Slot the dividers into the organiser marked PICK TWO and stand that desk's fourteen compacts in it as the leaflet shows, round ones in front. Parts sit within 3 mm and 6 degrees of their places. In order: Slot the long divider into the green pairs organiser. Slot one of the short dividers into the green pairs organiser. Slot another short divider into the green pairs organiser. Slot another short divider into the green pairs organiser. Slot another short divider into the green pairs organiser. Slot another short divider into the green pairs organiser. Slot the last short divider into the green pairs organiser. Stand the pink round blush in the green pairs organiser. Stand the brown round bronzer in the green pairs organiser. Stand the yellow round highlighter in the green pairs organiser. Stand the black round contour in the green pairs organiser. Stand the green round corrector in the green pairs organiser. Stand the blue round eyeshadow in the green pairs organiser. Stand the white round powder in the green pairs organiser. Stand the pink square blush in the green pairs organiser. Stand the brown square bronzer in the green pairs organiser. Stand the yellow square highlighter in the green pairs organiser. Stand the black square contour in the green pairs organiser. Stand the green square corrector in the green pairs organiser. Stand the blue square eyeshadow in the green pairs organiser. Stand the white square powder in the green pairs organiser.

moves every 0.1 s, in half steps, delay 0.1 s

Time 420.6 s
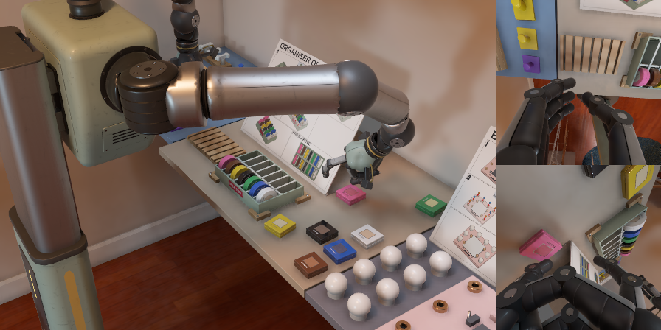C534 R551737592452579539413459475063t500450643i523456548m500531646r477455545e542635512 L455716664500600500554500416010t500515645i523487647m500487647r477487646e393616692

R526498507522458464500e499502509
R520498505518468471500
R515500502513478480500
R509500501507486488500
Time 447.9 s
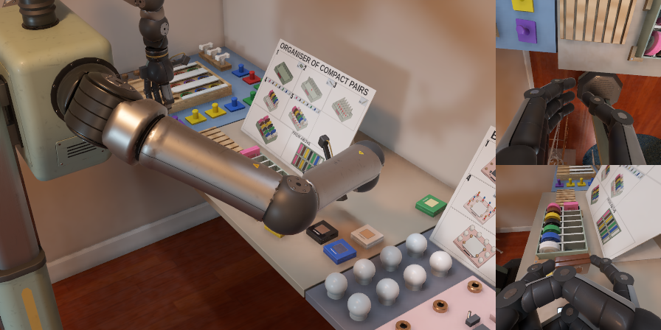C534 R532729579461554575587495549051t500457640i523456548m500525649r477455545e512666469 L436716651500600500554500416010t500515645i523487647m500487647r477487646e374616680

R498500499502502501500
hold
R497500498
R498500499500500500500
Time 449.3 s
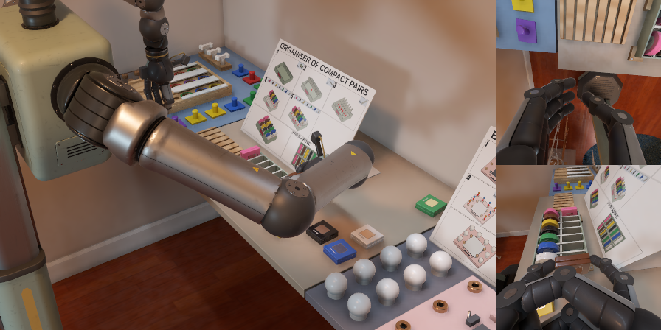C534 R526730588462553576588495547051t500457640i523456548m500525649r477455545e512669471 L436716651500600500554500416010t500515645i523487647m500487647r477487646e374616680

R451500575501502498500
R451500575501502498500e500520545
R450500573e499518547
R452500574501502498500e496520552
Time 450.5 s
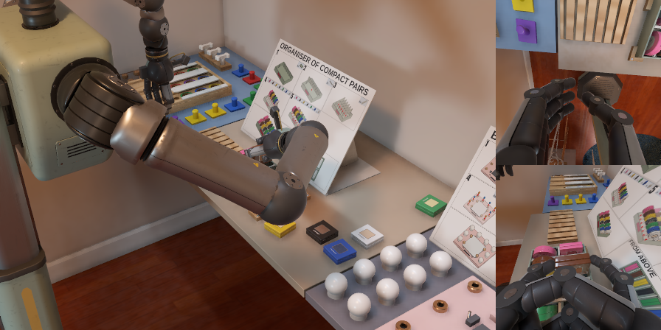C534 R506731621465551578590493544051t500457640i523456548m500525650r477455545e510680493 L436716652500600500554500416010t500515645i523487647m500487647r477487646e374616680

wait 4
R498500496
hold
hold
hold
R494496506
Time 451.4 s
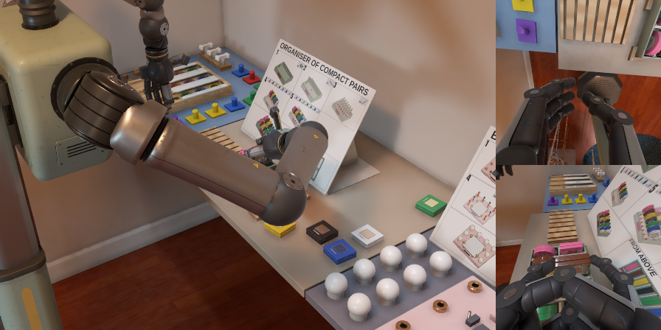C534 R506731620465551578590493544051t500457640i523456548m500525650r477455545e510680492 L436716652500600500554500416010t500515645i523487647m500487647r477487646e374616680

R489496514
R486498519
R484498518
R485500517
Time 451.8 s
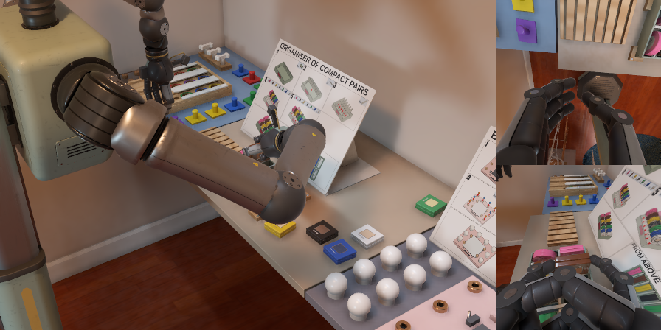C534 R504731623465551578590494544051t500457640i523456548m500525650r477455545e510681495 L436716652500600500554500416010t500515645i523487647m500487647r477487646e374616680

R490502513
R494504506
R496506502
R497514501
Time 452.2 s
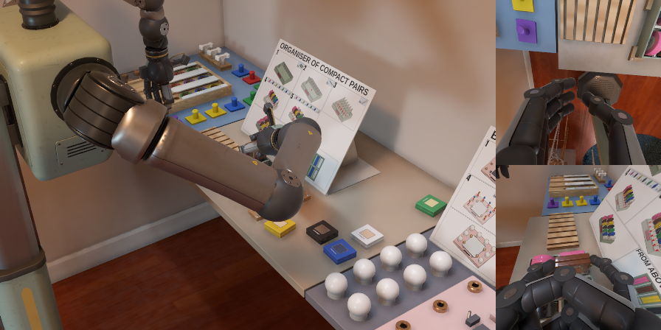C534 R502732626465552578590494544051t500457640i523456548m500525649r477455545e509682497 L436716652500600500554500416010t500515645i523487647m500487647r477487646e374616680

R498520499
R501524498497500501500
R501526498496500502500
R502520501497500505500
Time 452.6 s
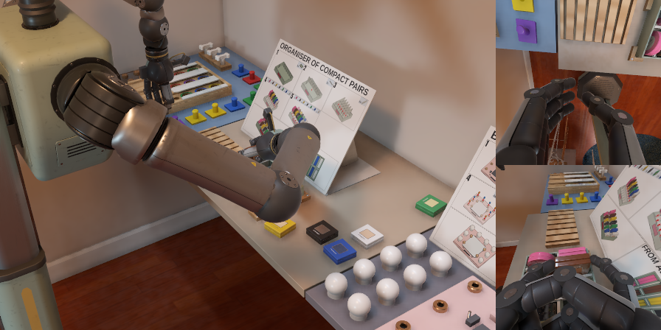C534 R501736627465552578590494544051t500457640i523456548m500525650r477455545e508683499 L436716652500600500554500416010t500515645i523487647m500487647r477487646e374616680

R500516500497500505500
R500510500497500505500
R501506498
R499502497499500502500
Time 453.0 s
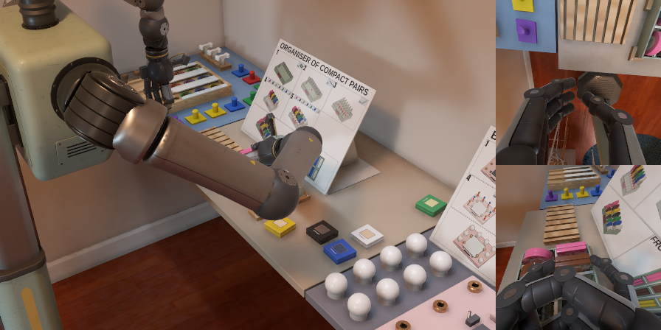C534 R502741627463553577590499544051t500457640i523456548m500525650r477455545e507684501 L436716652500600500554500416010t500515645i523487647m500487647r477487646e374616680

hold
R498500499
hold
R499498497
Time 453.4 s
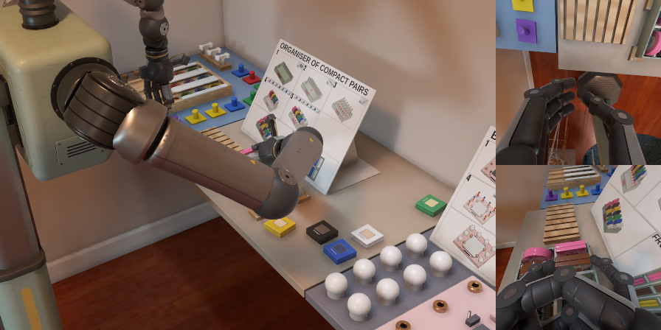C534 R502741627463553576590500544051t500457640i523456548m500525649r477455545e507684502 L436716652500600500554500416010t500515645i523487647m500487647r477487646e374616680

hold
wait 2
Rt500494502m500506500
Rt500492502m500509500
Rt500492502m500511500
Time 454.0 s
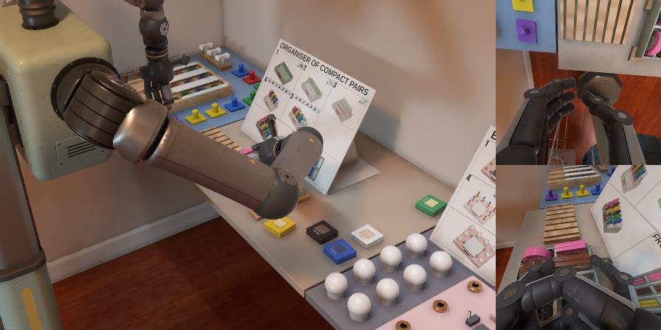C534 R502741627463553576590500544055t500454641i523456548m500527650r477455545e507684502 L436716652500600500554500416010t500515645i523487647m500487647r477487646e374616680

Rt500496501m500505499
Rt500500501m500499498
Rt500503500
Rm500498498
hold
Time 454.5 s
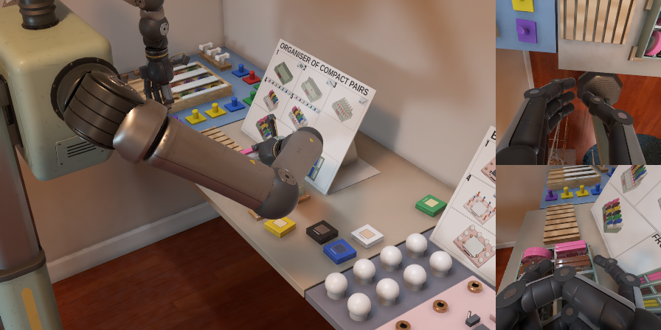C534 R502741627463553576590500544063t500451643i523456548m500531648r477455545e507684502 L436716652500600500554500416010t500515645i523487647m500487647r477487646e374616680

Rt500502499
hold
Rt500501500
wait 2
R498500499497498498500
R499500502490496496500
R500500504487496494500
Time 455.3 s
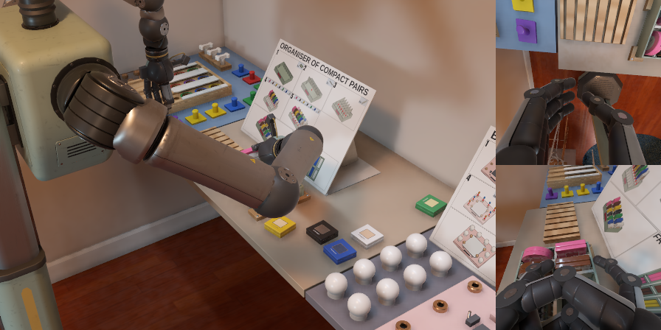C534 R502742627462555575589500545061t500453642i523456548m500531647r477455545e507683503 L436716652500600500554500416010t500515645i523487647m500487647r477487646e374616680

R500502504485496493500
R501500503487496494500
R502498501490498496500
Rt500501499
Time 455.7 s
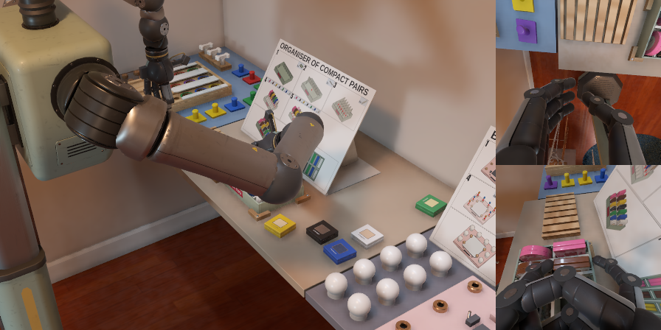C534 R502742629462563568588501548061t500452642i523456548m500531647r477455545e509680508 L436716652500600500554500416010t500515645i523487647m500487647r477487646e374616680

R498498499498498499500t500500498
Rt500498497
Rt500497497
Rt500499498
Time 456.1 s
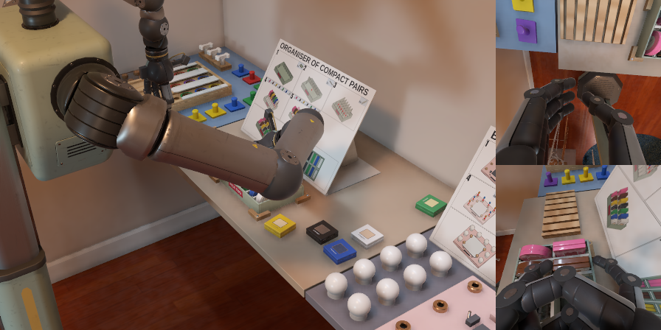C534 R502742629462564567587501549062t500452640i523456548m500531647r477455545e509679510 L436716652500600500554500416010t500515645i523487647m500487647r477487646e374616680

R499498497t500502501
Rt500505502m500492500
Rt500504502m500490500
Rt500505501m500490500
Rt500509500
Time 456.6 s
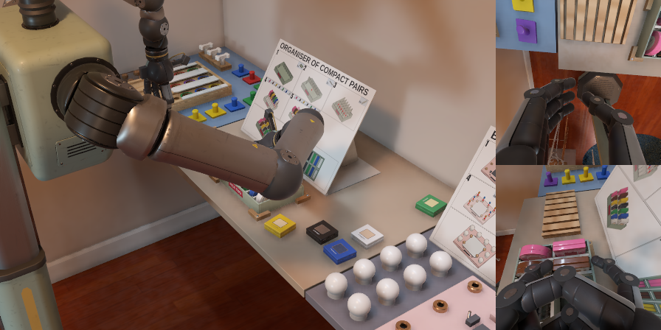C534 R502742629462564566587501549055t500453641i523456548m500526647r477455545e509679510 L436716652500600500554500416010t500515645i523487647m500487647r477487646e374616680

Rt500510499m500493499
Rt500509499m500489498
Rt500508499m500487497
Rt500507499m500486497
Rt500506499m500485495
Rm500485495
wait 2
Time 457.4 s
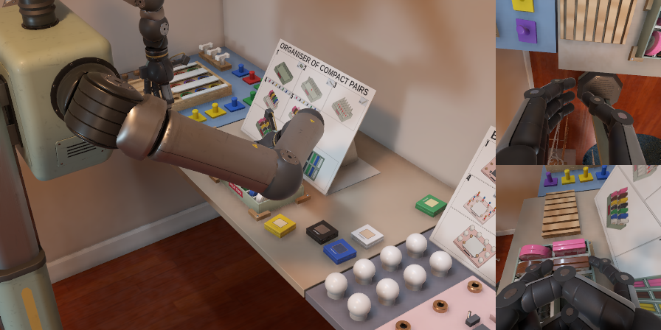C534 R502742629462564567587501549051t500453641i523456548m500522647r477455545e509679510 L436716652500600500554500416010t500515645i523487647m500487647r477487646e374616680

Rt500504500m500497499
Rm500495499
Rt500505500
Rt500506500
Rt500507500
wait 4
R498496499
R497494501500498500500
R496496502500496500500
R494498501
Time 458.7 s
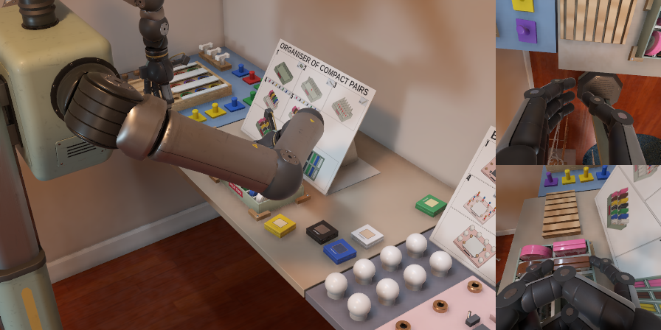C534 R502742629462564566587501549051t500454641i523456548m500523648r477455545e510678510 L436716652500600500554500416010t500515645i523487647m500487647r477487646e374616680

hold
hold
hold
Rt500496500m500504500
Rt500495500
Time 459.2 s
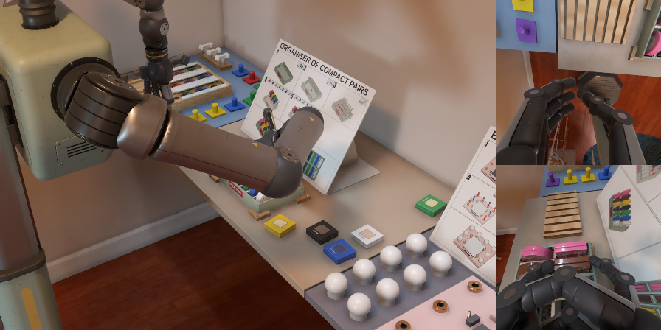C534 R501742629461564566587501550052t500455641i523456548m500524648r477455545e509678511 L436716652500600500554500416010t500515645i523487647m500487647r477487646e374616680

Rt500494499
Rt500497500m500503500
Rt500501500m500503499
hold
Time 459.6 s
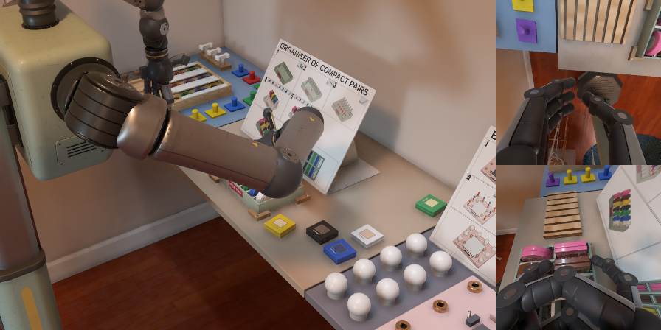C534 R501742629461564566587501550061t500450641i523456548m500528648r477455545e510678511 L436716652500600500554500416010t500515645i523487647m500487647r477487646e374616680

Rm500502499
hold
Rt500501500
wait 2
R499486497t500499502
R499474497
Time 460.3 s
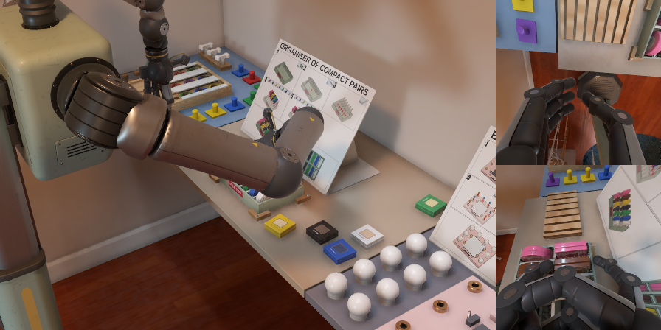C534 R501742629461564566587501550061t500452641i523456548m500531647r477455545e510678511 L436716652500600500554500416010t500515645i523487647m500487647r477487646e374616680

R501472494e511482497
R503474492500498500500t500499501e509482496
R506480487
R508484484
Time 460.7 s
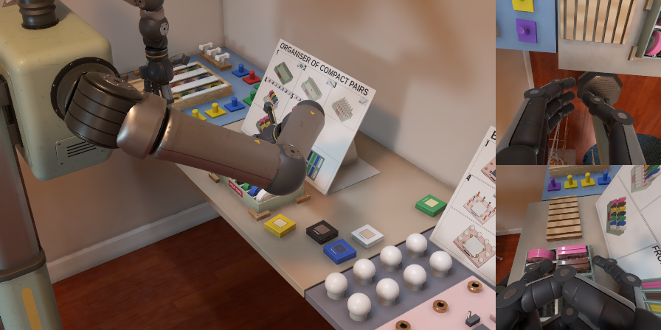C534 R502737629461565566586501550062t500450643i523456548m500531647r477455545e511675510 L436716652500600500554500416010t500515645i523487647m500487647r477487646e374616680

R512486477
R514486473
R512490477
R507494485t500501499
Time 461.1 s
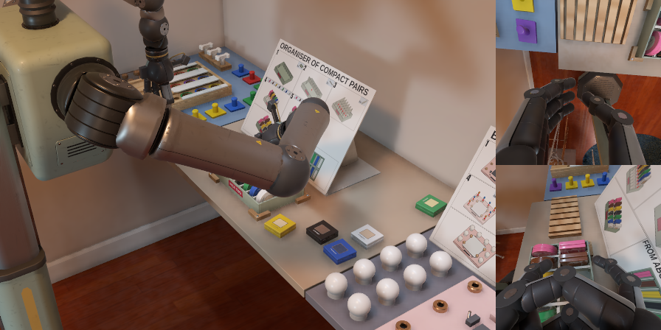C534 R504734624461565565586501551063t500450643i523456548m500531647r477455545e513674506 L436716652500600500554500416010t500515645i523487647m500487647r477487646e374616680

R503496492
hold
R500498496
hold
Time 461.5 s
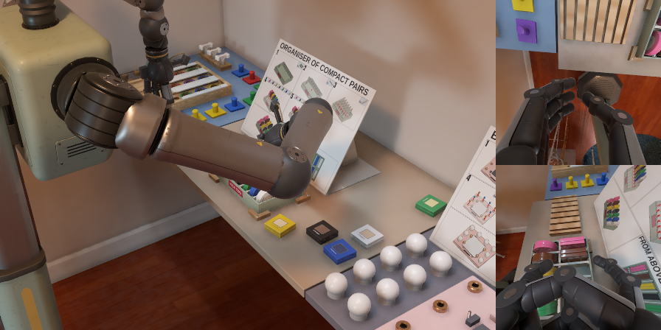C534 R506733623461565565586501551062t500451642i523456548m500531647r477455545e513674504 L436716652500600500554500416010t500515645i523487647m500487647r477487646e374616680

hold
hold
R498500477501496494500
R497500451500488486500
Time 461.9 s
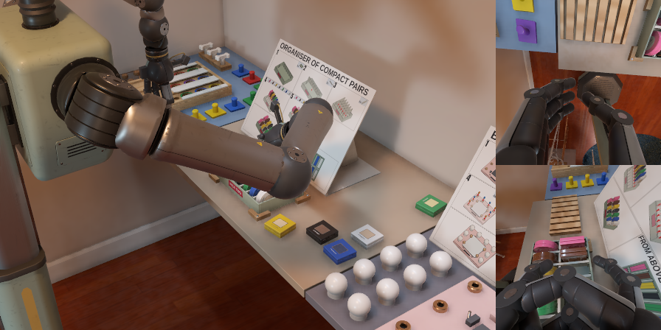C534 R506733622461565565586501551062t500451642i523456548m500531647r477455545e513674504 L436716652500600500554500416010t500515645i523487647m500487647r477487646e374616680

R499502415498480477500
R499502391497474470500
R499502388496468465500e512462427
R499502400497462460500
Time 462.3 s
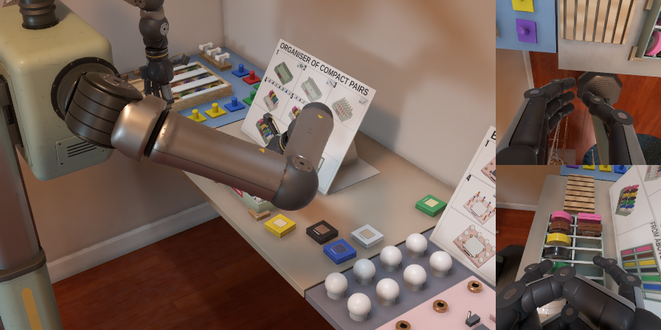C534 R506734603464573558575486564062t500451642i523456548m500531647r477455545e515671491 L436716652500600500554500416010t500515645i523487647m500487647r477487646e374616680

R501500423496460457500
R501502442494460456500
R501500453494460456500
R502500459494462456500
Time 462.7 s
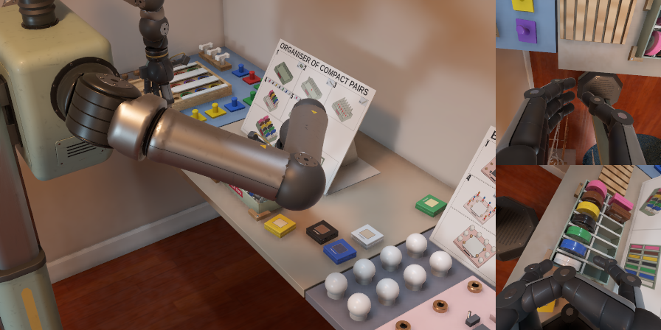C534 R506735587474584547545468583062t500451642i523456548m500531647r477455545e517663481 L436716652500600500554500416010t500515645i523487647m500487647r477487646e374616680

R502500463494462456500
R501502465494460456500
R501500468496460457500
R500500469496462457500
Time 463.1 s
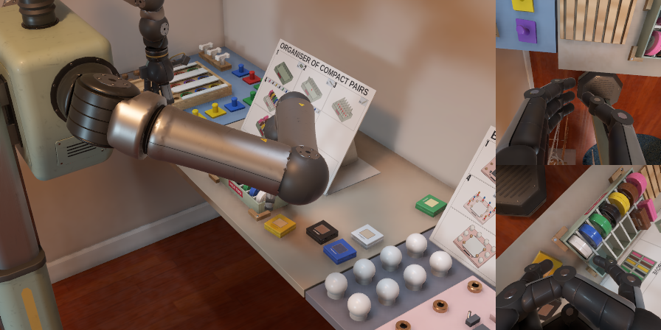C534 R507736579491592539507462592062t500451642i523456548m500531647r477455545e518658479 L436716651500600500554500416010t500515645i523487647m500487647r477487646e374616680

R502500471495462455500
R503500473495462455500e503486495
R500502474495460455500
R501502475496462457500
